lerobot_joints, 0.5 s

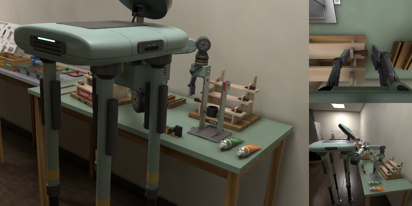R joints -62 106 72 114 68 100 124, 637 13 123, 0 1 -100, 0 100 1, 62. Torso joints 617. Base. Camera -803 -829 594, 75 58 -31, 62 -78 6
{"j1.pos": -62.4, "j2.pos": 106.4, "j3.pos": 71.5, "j4.pos": 114.2, "j5.pos": 67.5, "j6.pos": 99.5, "j7.pos": 123.6, "grip.pos": 51, "t1.pos": 616.9, "forward.pos": 0.0, "left.pos": 0.0, "turn_left.pos": 0.0}

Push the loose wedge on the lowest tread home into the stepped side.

{"j1.pos": -61.6, "j2.pos": 105.9, "j3.pos": 72.9, "j4.pos": 113.8, "j5.pos": 68.6, "j6.pos": 98.7, "j7.pos": 123.5, "grip.pos": 51, "t1.pos": 616.8, "forward.pos": -0.1, "left.pos": 0.0, "turn_left.pos": 0.0}
